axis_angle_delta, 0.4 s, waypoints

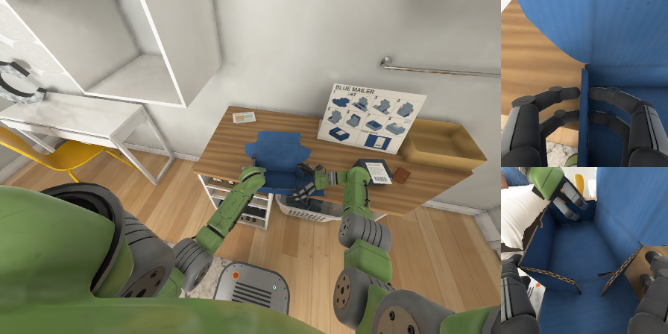R 569 -115 30, 0 91 -41, 100 -2 -3, 126, tips 19 -92 135, 18 92 135, -18 92 135, -18 -92 135. L 571 92 36, 65 15 -75, 15 -99 -6, 10, tips 19 12 128, 18 -14 128, -18 -12 129, -18 14 128. Base. Camera 105 -32 729, 57 17 -81, 24 -97 -3

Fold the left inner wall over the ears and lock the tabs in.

right position: 0.0 0.0 0.0; gripper: 12.6; thumb: 0.0 0.0 0.0; index: 0.0 -0.1 0.1; middle: 0.0 0.0 0.0; ring: 0.0 0.0 0.0
left position: 0.1 0.2 2.2; rotation: -0.37 -0.91 -0.19 7.2; gripper: 1.0; thumb: 0.0 0.0 0.0; index: 0.0 0.1 0.0; middle: 0.0 0.1 0.0; ring: 0.0 0.0 0.0
base: 0.0 0.0 0.0
